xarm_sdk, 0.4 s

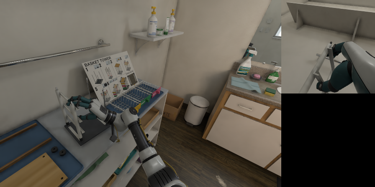R 639 -67 180, 50 86 -6, -3 9 100, 72, tips 15 3 124, 24 89 126, 6 92 125, -10 43 56, -22 42 51. Base. Head -33 26. Camera 143 -53 563, 68 -49 -54, -54 -84 8
arm.set_servo_cartesian([638.7, -67.3, 180.2, 93.7, 4.2, 150.2])
arm.set_gripper_position(641)
arm.move_thumb(15.3, 3.1, 124.4)
arm.move_index(23.8, 89.0, 125.6)
arm.move_middle(6.0, 92.0, 125.4)
arm.move_ring(-10.3, 42.7, 56.1)
arm.move_little(-21.9, 41.5, 50.8)
base.move(0.0, 0.0, 0.0)
head.move(-32.9, 25.9)

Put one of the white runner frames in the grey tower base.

arm.set_servo_cartesian([638.3, -68.0, 169.9, 93.7, 4.2, 150.2])
arm.set_gripper_position(524)
arm.move_thumb(15.2, 6.2, 124.4)
arm.move_index(23.7, 88.3, 125.6)
arm.move_middle(6.0, 90.8, 125.5)
arm.move_ring(-10.7, 42.2, 55.8)
arm.move_little(-21.2, 40.8, 51.6)
base.move(0.0, -0.1, 0.0)
